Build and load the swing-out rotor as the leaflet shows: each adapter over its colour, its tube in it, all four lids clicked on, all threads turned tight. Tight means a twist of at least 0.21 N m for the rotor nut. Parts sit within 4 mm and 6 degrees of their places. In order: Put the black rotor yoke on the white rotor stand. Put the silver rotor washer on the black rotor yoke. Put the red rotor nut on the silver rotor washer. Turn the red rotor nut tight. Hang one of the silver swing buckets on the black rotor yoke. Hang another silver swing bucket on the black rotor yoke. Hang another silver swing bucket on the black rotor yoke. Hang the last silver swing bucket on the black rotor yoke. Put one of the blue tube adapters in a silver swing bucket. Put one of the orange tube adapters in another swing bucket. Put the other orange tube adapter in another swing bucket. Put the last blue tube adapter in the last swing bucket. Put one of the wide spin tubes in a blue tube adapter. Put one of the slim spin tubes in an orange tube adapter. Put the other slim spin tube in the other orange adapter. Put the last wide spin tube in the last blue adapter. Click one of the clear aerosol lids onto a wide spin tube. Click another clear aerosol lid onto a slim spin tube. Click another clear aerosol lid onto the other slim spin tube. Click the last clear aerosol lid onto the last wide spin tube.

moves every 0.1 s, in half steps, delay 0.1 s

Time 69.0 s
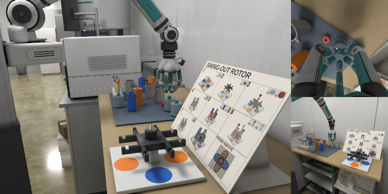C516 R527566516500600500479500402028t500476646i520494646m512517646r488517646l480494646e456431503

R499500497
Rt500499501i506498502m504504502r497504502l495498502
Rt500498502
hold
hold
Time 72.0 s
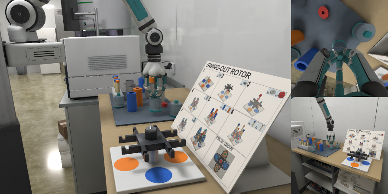C516 R508568502500600500479500402013t500486646i515496647m509512647r492511646l488496646e450422496

R494522498t500502499i497501499m498497499r502498499l503501499
R498512499t500499500i501500500m500501500r500501500l499500500
hold
Rm500501499r500501499l499500499
Rt500499499i501500499m501500499r499501499
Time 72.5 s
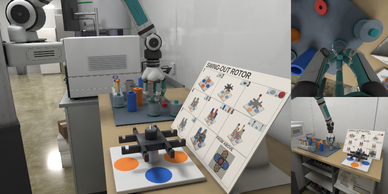C516 R508573501500600500479500402016t500485647i516495647m509514647r491513646l486495646e452425496

Rt500497500i503499500m502502500r498502500l497499500
R498498499t500492500i507497500m505505500r496505500l493498500
Rt500491501i508497500m505507500r495507501l491497501
Rt500493500i505498500
Rm502503500
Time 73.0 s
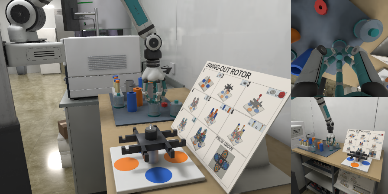C516 R508573501500600500479500402030t500476647i523493647m514519647r487518646l479493646e452425496

R498494499t500499500
R499476502t500498500i502499500m501502500r499502500l497499500
R502458510r499502500
R516464539i502499500
R530484569
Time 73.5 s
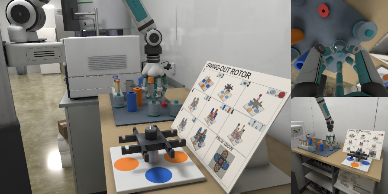C516 R509567503500600500479500402038t500473647i525492647m516522647r484521647l475492647e450422496

R539512588
R540532590
R536542580
R531544567
R520542545503500499500
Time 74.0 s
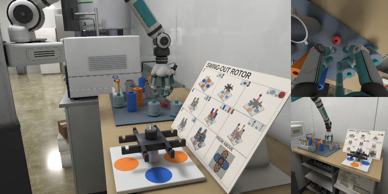C516 R520573526500600499479499402039t500473647i526491647m516522647r484522647l474491647e455431508

R511536526
R504520510
hold
hold
hold
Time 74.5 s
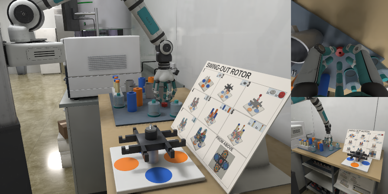C516 R522580531500600500479500402039t500473647i526491647m516522647r484522647l474491647e459439512

hold
hold
R499510497
R499524497
R498528499
R498524499t500502500i498501500m499498500r501498500l502501500
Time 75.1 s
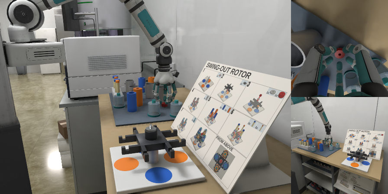C516 R522584531500600500479500402039t500473647i526491647m516522647r484522647l474491647e460442512

R498518499t500505500i495502500m497495500r503496500l505502500
R499512497t500505500r503496500l505502500
Rt500505500i495502500m497495500r503495500l506502500
Rt500505500i495502500m496495500r503495500l506502500
Rt500501499i498500499m499498499r501499499l502501499
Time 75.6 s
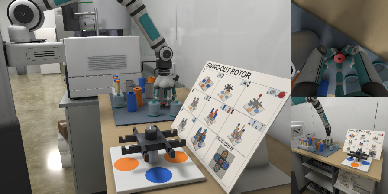C516 R522587531500600500479500402029t500478647i522493647m513518647r487518647l479493647e461444513

R498500499t500505497i492503495m495493495r505493495l508503495
Rt500510494i485505491m491487491r509488491l515505491
Rt500513493i482506490m488484489r511485490l519506489
R498494499m489485490l518506490
R498476499
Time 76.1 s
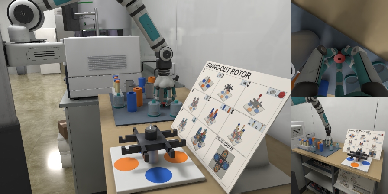C516 R522588531500600500479500402026t500479646i520494646m512517646r487516646l480493646e461445513

R498456495500498500500i483505491m490485490
R497438477498490499500
R492432456500482500500
R488442434500474500500
R486458418500468500500
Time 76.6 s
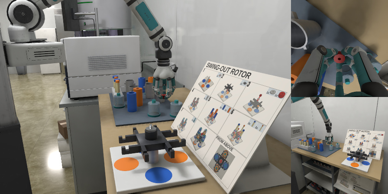C516 R521574524501600500489500401026t500479646i520494646m512517646r487516646l480493646e457435509

R487472412499464502500
R487478412499464502500
R486482414500464500500
R486482414500464500500
R487484412500464500500i483504491m491485491r512487491l517507490
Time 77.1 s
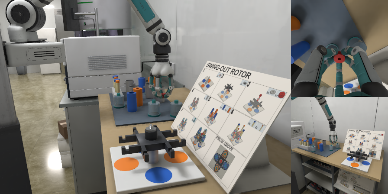C516 R517567501500600501523501403026t500479646i520494646m512517646r487516646l480493646e453426496

R487484412497464501500
R486484414497464501500
R485484416500466500500
R486484414500466500500
R486484414498464499500
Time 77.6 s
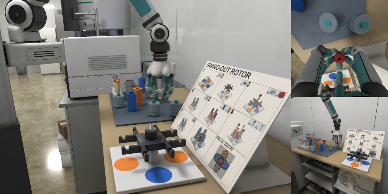C516 R514563477500600501554500416026t500479646i520494646m512517646r488517646l480494646e450422484

R484486413500464500500
R484484413500464500500
R486484414497464501500
R486484414497464501500
R486484414500464500500
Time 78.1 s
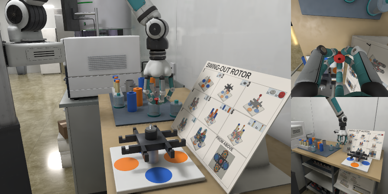C516 R510560453500600500579500439026t500479646i520494646m512517646r488517646l480494646e446420473

R485484416500464500500
R485484416498464499500
R486484414498464499500
R484484413500464500500
R485484416500464500500
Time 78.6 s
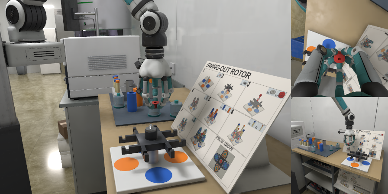C516 R507556429500600500595500470026t500479646i520494646m512517646r488517646l480494646e443420462

R485486416499466502500
R485490416497466501500
R487496423498468499500
R486500434500472500500r511487491l518505490
R489508452500478500500
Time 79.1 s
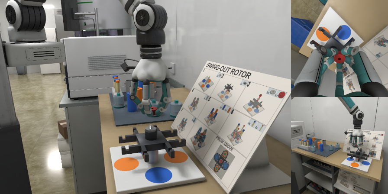C516 R503554406500600500600500501026t500479646i520493646m512517646r488517646l480494646e440424451

R493514469498486499500
R495512485498494499500
hold
hold
hold
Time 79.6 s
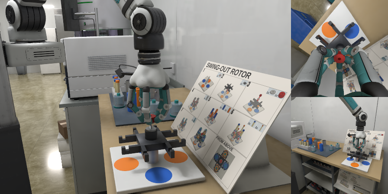C516 R502556400500600500599500511025t500479646i520494646m512517646r488517646l480494646e440427447

hold
hold
hold
R498496504
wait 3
R500506500499500502500
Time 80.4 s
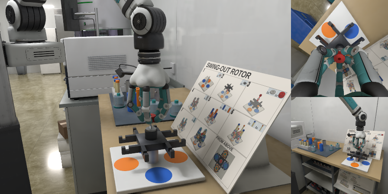C516 R502556400500600500599500510025t500479646i520494646m512517646r488517646l480494646e440427447

R500512500
R499512502
R497510501
R497508501500500500500
R497506501
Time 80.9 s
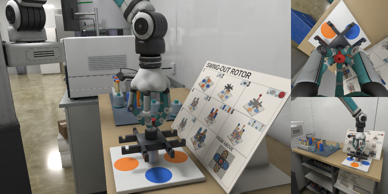C516 R502559400499600500599501510026t500479646i520493646m512517646r488517646l480494646e441429446

hold
R497500501
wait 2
R497498501501516498500t500514493i481505489m489483489r511485490l520507488
R495498502501536498500i480505489
R495498502499564497500
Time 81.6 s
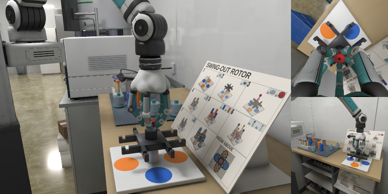C516 R502560401499600500600501502025t500479646i520493646m512517646r488517646l481494646e441429446

R495498502498588499500r512484490
R497496501500600500500
R497498501500602500500m488482488r511484489
R497498501500602500500
R497496501500602500500
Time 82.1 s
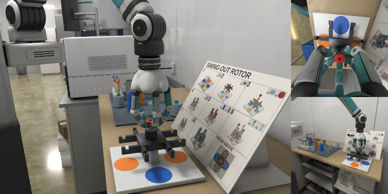C516 R502560401500600500574500432025t500479646i520493646m513516646r488517646l481494646e441429446

R497496501500602500500
R497498501500602500500
R497496501500602500500
R497496501500602500500
R497496501498602499500
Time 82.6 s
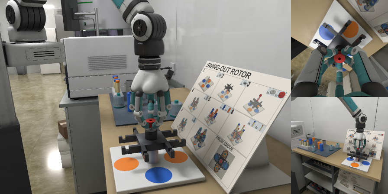C516 R502560401500600500486500401025t500479646i520493646m513516646r488517646l481494646e441429446

R497496501498602499500i480507488m488483488l520505488
R497496501500602500500
R497496501500602500500
R497496501500602500500
R497496501500602500500
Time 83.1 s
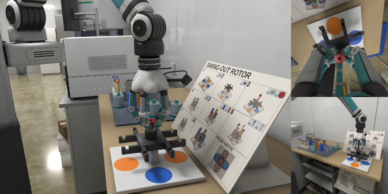C516 R502560401500600500410500456025t500479646i520493646m512516646r488516646l481493646e441429446

R497496501500596500500t500509495i487504493m492489493r508490494l514504493
R497496501500576500500t500502499i497501499m498497499r502497499l503501499
R497496501500554500500t500499500i501500500m501500500r500501500l499500500
R497498501500528500500m500501500
R497498501t500500499m500501499r500500499l500500499
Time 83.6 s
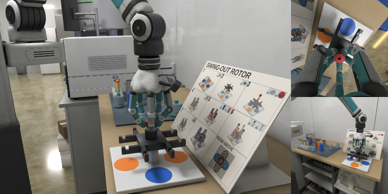C516 R502560401500600500405500532028t500478646i521493647m513517647r487517647l479493647e441429446

Rt500500499i501500499m500501499r499500499l500500499
Rt500497499i503499499m502503499r498503499l497499499
R497498501500494500500t500494500i506499500m503505500r496505500l494498500
R497498501500480500500
R497498501500460500500t500497501i503499501r498503501
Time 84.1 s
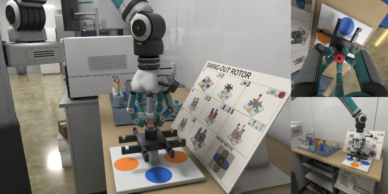C516 R502560401500600501404500528039t500472646i526492646m516522646r484522646l474492646e441429446

R497500501498430499500l499500500
R497500501498408499500
R499498502500400500500
R500496500500396500500
R497498501500396500500
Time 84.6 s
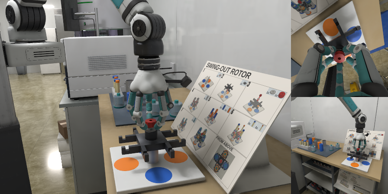C516 R502560401500600500410500457041t500471647i527491647m517523646r483523647l473491646e441429446

R497498501500398500500
R499498502500398500500
R499498502500396500500
R497498501500396500500
R497498501500396500500
